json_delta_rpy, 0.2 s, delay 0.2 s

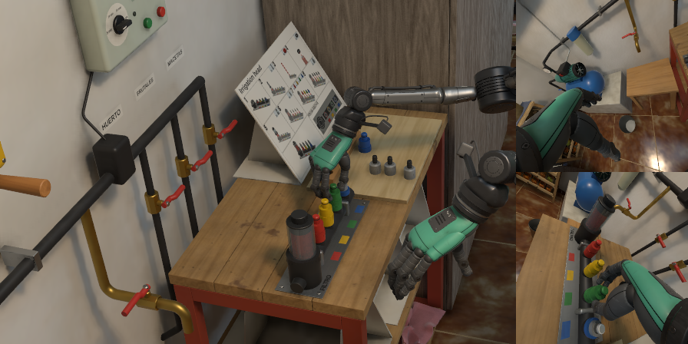R 558 -284 853, 0 -2 -100, 77 64 -1, 31, tips 15 24 124, 24 70 126, 6 70 125, -10 41 63, -22 40 57. L 427 305 1075, 0 0 -100, -99 -17 0, 96, tips 15 12 123, 21 -106 124, 4 -106 125, -13 -107 122, -28 -104 102. Base. Camera 594 1346 1970, 7 -84 -54, -99 -1 -11

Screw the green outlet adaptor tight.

{"right": {"position": {"x": -0.2, "y": 0.7, "z": 0.0}, "rotation": {"roll": 0.0, "pitch": -0.5, "yaw": 12.5}}}
